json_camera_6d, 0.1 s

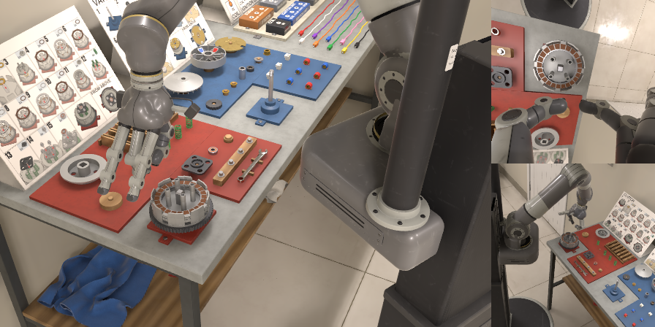R -190 7 1146, -4 88 48, -34 44 -83, 18, tips 0 -22 158, 30 125 156, 0 20 160, -30 124 157. Base. Camera 862, 1 -79 -61
{"arm": {"position": [-0.190, 0.007, 1.146], "rotation": [0.940, 0.197, -0.279, -0.339, 0.441, -0.831], "gripper": 0.018, "thumb": [0.000, -0.022, 0.158], "index": [0.030, 0.125, 0.156], "middle": [0.000, 0.020, 0.160], "ring": [-0.030, 0.124, 0.157]}, "base": [0.000, 0.000, 0.000]}

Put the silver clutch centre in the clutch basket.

{"arm": {"position": [-0.214, -0.008, 1.160], "rotation": [0.911, 0.250, -0.327, -0.411, 0.514, -0.753], "gripper": 0.019, "thumb": [0.000, -0.022, 0.158], "index": [0.030, 0.126, 0.156], "middle": [0.000, 0.020, 0.160], "ring": [-0.030, 0.125, 0.157]}, "base": [0.000, 0.000, 0.000]}
